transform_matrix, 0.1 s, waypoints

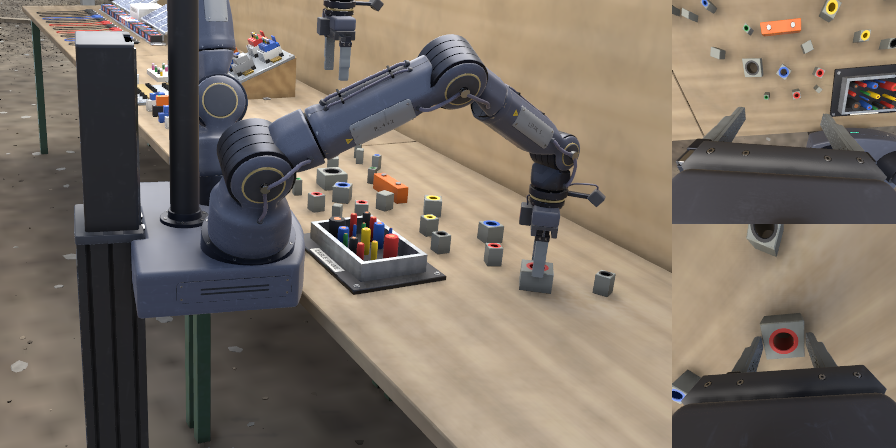R 614 -156 897, 0 0 -100, -46 -89 0, 62. L 351 365 1163, 0 0 -100, 0 -100 0, 110. Base. Camera -195 -1515 1534, 27 90 -35, 96 -27 5
right matrix: 0.887 -0.461 -0.003 0.614 -0.461 -0.887 -0.002 -0.156 -0.002 0.003 -1.000 0.897; gripper: 0.062
left matrix: 1.000 0.000 -0.002 0.351 0.000 -1.000 -0.001 0.365 -0.002 0.001 -1.000 1.163; gripper: 0.110
base: 0.000 0.000 0.000

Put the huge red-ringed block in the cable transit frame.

right matrix: 0.892 -0.453 -0.005 0.614 -0.453 -0.892 -0.002 -0.155 -0.003 0.004 -1.000 0.897; gripper: 0.049
left matrix: 1.000 0.000 -0.001 0.351 0.000 -1.000 0.000 0.365 -0.001 0.000 -1.000 1.162
base: 0.000 0.000 -0.001
